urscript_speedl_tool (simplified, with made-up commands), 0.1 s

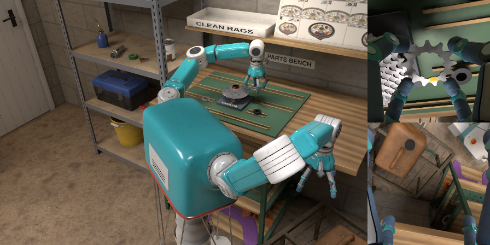R 377 821 850, 0 100 0, -44 0 90, 126, tips 0 -73 123, 72 0 123, 0 72 123, -72 0 123. L 307 849 1576, 4 100 6, 100 -4 -1, 56, tips 0 35 123, 35 0 123, 0 -35 123, -34 0 123. Base. Camera 1824, -4 55 83, 100 7 0

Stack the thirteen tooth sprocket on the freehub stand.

right: speedl(in_tool([0.000, 0.000, 0.000, 0.00, 0.00, 0.00]), a=5)
right: rq_move(0)
right: set_thumb([0.000, 0.000, 0.000])
right: set_index([0.000, 0.000, 0.000])
right: set_middle([0.000, 0.000, 0.000])
right: set_ring([0.000, 0.000, 0.000])
left: speedl(in_tool([0.085, -0.196, -0.061, -0.09, 0.02, 0.22]), a=5)
left: rq_move(173)
left: set_thumb([0.000, 0.000, 0.000])
left: set_index([0.000, 0.000, 0.000])
left: set_middle([0.000, 0.000, 0.000])
left: set_ring([0.000, 0.000, 0.000])
set_base([0.000, 0.000, 0.00])
